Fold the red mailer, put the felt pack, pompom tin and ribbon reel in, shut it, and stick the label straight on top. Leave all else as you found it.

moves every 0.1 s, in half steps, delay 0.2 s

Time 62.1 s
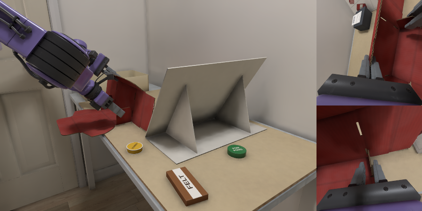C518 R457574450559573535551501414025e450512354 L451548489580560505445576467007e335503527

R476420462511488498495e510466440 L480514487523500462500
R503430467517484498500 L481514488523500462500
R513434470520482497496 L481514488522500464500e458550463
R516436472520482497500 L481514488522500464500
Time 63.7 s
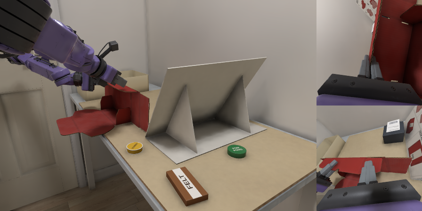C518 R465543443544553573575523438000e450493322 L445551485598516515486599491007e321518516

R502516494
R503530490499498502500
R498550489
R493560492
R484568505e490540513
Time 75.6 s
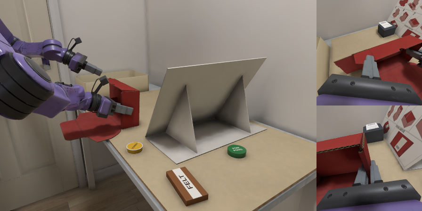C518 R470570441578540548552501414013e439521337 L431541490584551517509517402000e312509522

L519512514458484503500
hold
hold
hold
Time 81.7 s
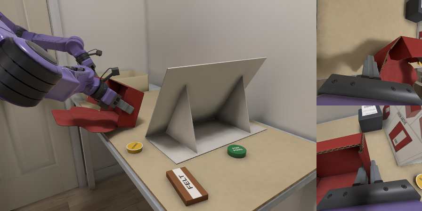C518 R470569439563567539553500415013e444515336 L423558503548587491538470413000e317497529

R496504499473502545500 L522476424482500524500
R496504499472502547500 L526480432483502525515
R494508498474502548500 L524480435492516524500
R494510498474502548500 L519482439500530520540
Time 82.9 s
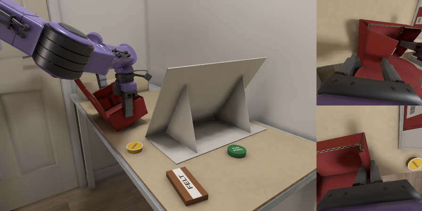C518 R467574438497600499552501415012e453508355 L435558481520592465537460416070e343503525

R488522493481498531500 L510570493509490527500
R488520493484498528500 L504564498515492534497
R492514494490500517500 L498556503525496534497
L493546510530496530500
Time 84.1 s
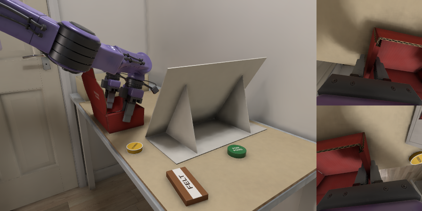C518 R464579436471594484552501415012e453507368 L436580483474595483553499415015e370504510

L498504499499500502500
hold
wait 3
R497508500496500505518 L498502499494500508517
R494512498492500511500 L495500496491500516500
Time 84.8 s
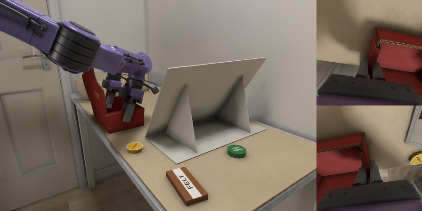C518 R464579436471594484552501415012e453507368 L436580483473595484552500415012e372503509

R483512490480500523500 L483498490487500530500
R468508479471500531500 L468498483484500541500
R457500470465502536500 L454496475484498548500
R455496466463502535500 L451494475484498548500
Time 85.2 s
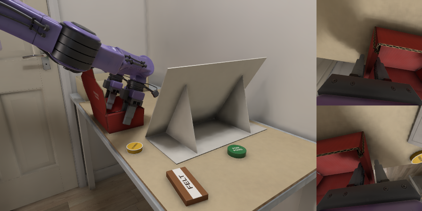C518 R463580435464591478552500414030e452507372 L434581482464591479552501415029e375503506

R470496470473502525500 L460496487488498536500
R489500474 L472500501
R503502480494500505500 L483502510
R505504486 L490504510
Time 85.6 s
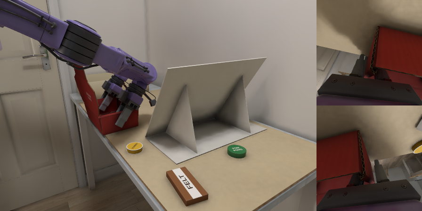C518 R457580431449578464552494415031e450505381 L427580479444578472552506415030e382502498

R506504492 L494506508
R505508494 L497508508
R504514495 L497514508
R504520495 L495520506
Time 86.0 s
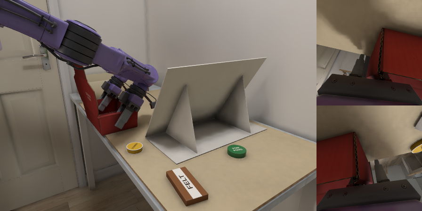C518 R457581429448577463552494415031e450505381 L426581480442576471552506415030e382503498

R502526494 L495526506
R502532494 L494532505
R500536493 L494536505
R500540490 L491540506
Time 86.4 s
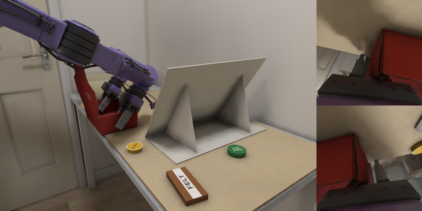C518 R457582429448578464552494415031e450505382 L426581480443577471552506415030e382503497

L491538506
hold
hold
hold
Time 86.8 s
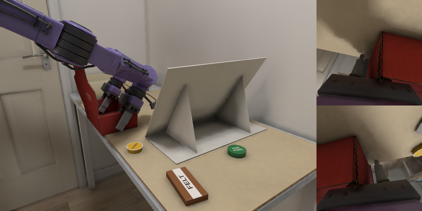C518 R458583429451580466552495415031e449506382 L427583480446580472552505415030e382503496

R496530489
hold
L485528504
R497530488489500512500
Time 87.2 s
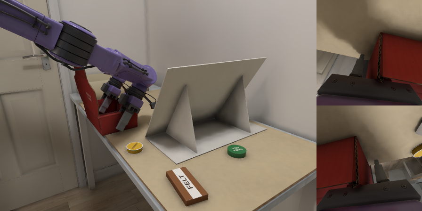C518 R458583429452581466552495414030e449506381 L427583480448581473552505415029e381504497

hold
hold
hold
hold
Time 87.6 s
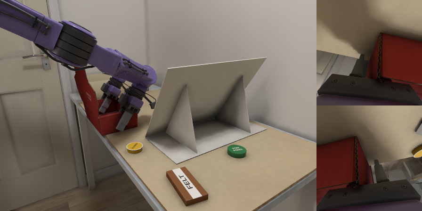C518 R458583429452581466551495414030e449506381 L427584480448581473552505415029e381504497

hold
hold
R495528486
hold
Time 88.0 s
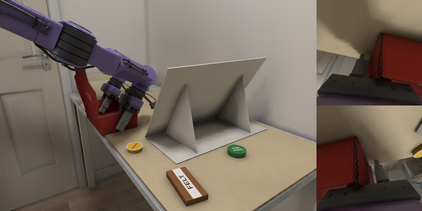C518 R458583429452581466552495414030e449506381 L427584480448581473552505415029e381504497

hold
hold
hold
R497530488
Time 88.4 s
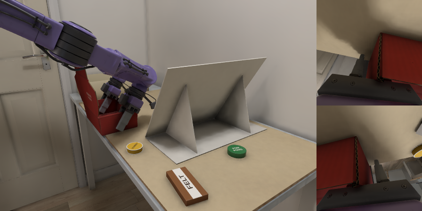C518 R458583429451581466552495414030e449506381 L427584480448581473552505415029e381504497

hold
hold
hold
hold
hold
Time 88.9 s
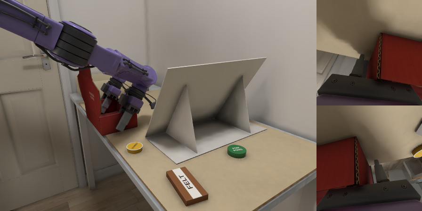C518 R458583429452581466552495414030e449506381 L427584480448581473552505415030e382504497

hold
hold
hold
R496532489
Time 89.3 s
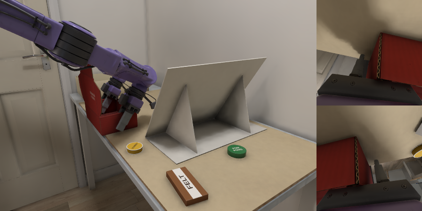C518 R458583429452581466551495414030e449506381 L427584480448581473552505415029e382504497

L486530502
hold
hold
R495532486
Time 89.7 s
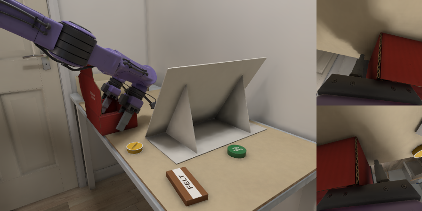C518 R458584429452581467551495414030e449506381 L427584480448581473552505415029e382504497

hold
hold
L485528504
hold
hold
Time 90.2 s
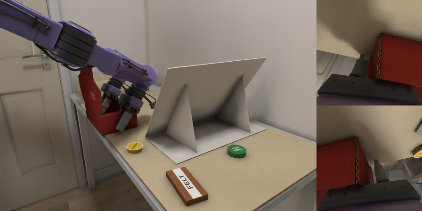C518 R458584429452581467551495414030e449506381 L427584480448581473552505415029e382504497

R491510496492498514506 L491508496491498516506
R486490505496496515510 L496488489490498510510
R490470513509496502500 L506470489495498494500
R498454519519496484503e522496431 L515452494505500476504e450492570
R502440517527498471500 L514438495515500464500
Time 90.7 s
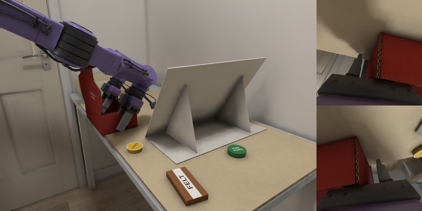C518 R457583429451580466552496415040e450506380 L427583480448580472553505415039e381504498

R503432510528500463503 L507430498521500458503
R504432505527500461500 L501432498524500458500
R505436504526500462504 L503436500523500460503
R508438503525500461500 L504438501523500460500
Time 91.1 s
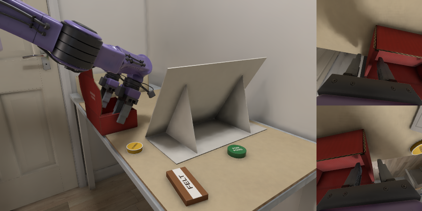C518 R457575432461589476553500415046e454506368 L429575479461589477553501415046e372502510

R508438499523500462506 L501436506522500461507
R518438476523500467500 L485438524521500466500
R531438453519500472507 L467440547519500472507
R542442431517500475500 L457442567517500475500
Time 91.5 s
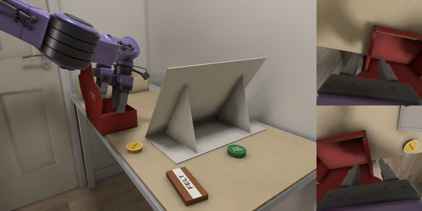C518 R459565433482598489553500415056e456503356 L430565479482598489553500415056e363499519

R548442423515500476507 L452442577514500478506
R550444420514500478500e484466395 L450442580514500478500
R548446423513500480500 L450444575513500480500
R533460443509500484500 L462460554511500486500
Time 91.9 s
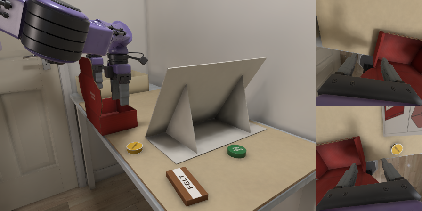C518 R465554422499600500553501415070e456497337 L423554490499600499553500415069e347492529

hold
hold
hold
hold
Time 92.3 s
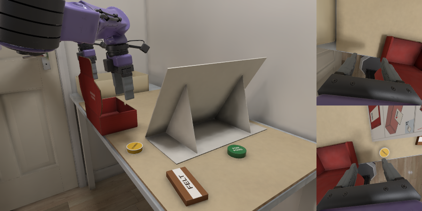C518 R470547414507600506553501415070e453494328 L417547497507600505553500415069e338488532

hold
hold
hold
hold
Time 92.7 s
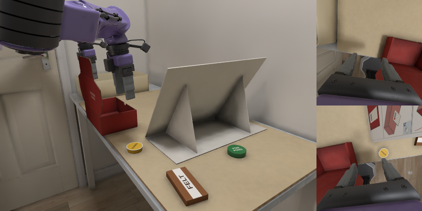C518 R471548414507600505553501415070e453493328 L417547498507600505553500415069e338488532

hold
B504500500
B516500501
B532500502
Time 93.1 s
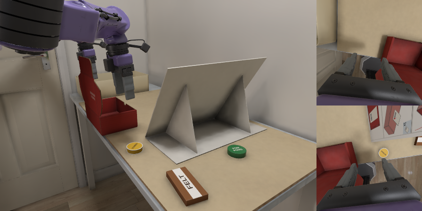C518 R470548414507600505553501415070e453493328 L417547498507600505553500415069e338488532

B546500502
L510508507 B554500501
B555500501
B548500501
